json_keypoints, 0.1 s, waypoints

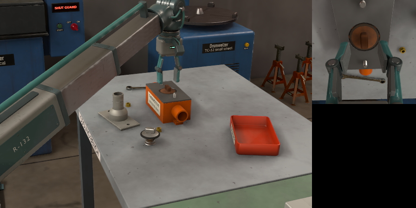R 703 482 117, 0 0 -100, -100 -1 0, 44. Base. Camera 197 -816 635, 31 86 -40, 94 -33 2
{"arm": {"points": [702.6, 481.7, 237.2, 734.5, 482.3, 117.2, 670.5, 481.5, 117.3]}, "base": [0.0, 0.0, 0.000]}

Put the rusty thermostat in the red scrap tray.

{"arm": {"points": [702.5, 481.6, 219.2, 728.3, 482.2, 99.2, 676.7, 481.7, 99.2]}, "base": [0.0, -0.1, 0.000]}
